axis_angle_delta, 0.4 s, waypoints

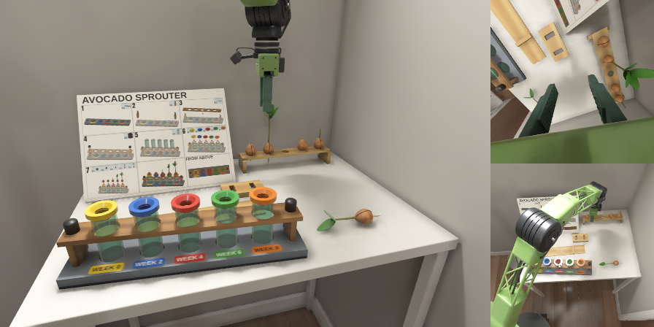R 982 16 233, 0 0 -100, 88 47 0, 55. Base. Camera 261 -266 402, 83 40 -40, 43 -90 -1

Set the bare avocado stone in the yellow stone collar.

position: 15.0 -4.9 -0.3; rotation: -0.05 -0.04 -1.00 5.6
base: 0.0 0.0 0.0
